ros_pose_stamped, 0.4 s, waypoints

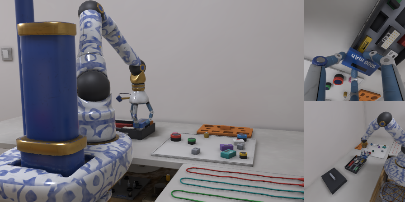R 491 7 83, 6 -1 -100, 100 -3 6, 50, tips 0 -32 146, 29 16 147, -29 17 146. Base. Camera -862 -522 401, 93 32 -15, 33 -94 -1
pose: {position: {x: 0.4909, y: 0.0067, z: 0.0829}, orientation: {x: 0.716, y: 0.697, z: 0.016, w: 0.024}}
gripper: {position: 0.0497}
thumb: {thumb_x: 0.0000, thumb_y: -0.0323, thumb_z: 0.1464}
index: {index_x: 0.0288, index_y: 0.0162, index_z: 0.1468}
middle: {middle_x: -0.0286, middle_y: 0.0169, middle_z: 0.1464}
base: {forward: 0.0000, left: 0.0000, turn_left: 0.000}

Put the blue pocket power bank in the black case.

pose: {position: {x: 0.5272, y: 0.0825, z: 0.0822}, orientation: {x: 0.438, y: 0.898, z: 0.014, w: 0.039}}
gripper: {position: 0.0352}
thumb: {thumb_x: 0.0000, thumb_y: -0.0252, thumb_z: 0.1446}
index: {index_x: 0.0186, index_y: 0.0107, index_z: 0.1430}
middle: {middle_x: -0.0180, middle_y: 0.0122, middle_z: 0.1434}
base: {forward: 0.0002, left: -0.0002, turn_left: 0.000}
